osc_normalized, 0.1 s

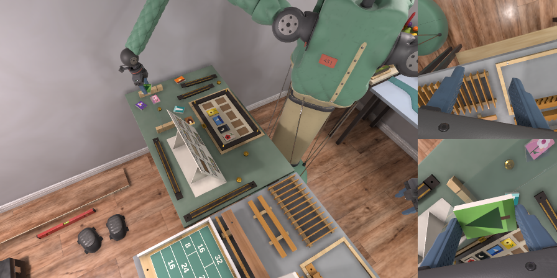R 341 -889 285, -9 15 -98, -89 -46 1, 67. L 503 408 334, 0 0 -100, 92 39 0, 58. Base. Camera 1115 -153 1267, -51 -23 -83, -41 91 1

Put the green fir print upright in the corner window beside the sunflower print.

[-0.105, 0.116, -0.029, -0.014, -0.004, -0.119, -0.13, 0.000, 0.000, 0.000, 0.000, 0.000, 0.000, -0.05, 0.000, 0.000, 0.000]
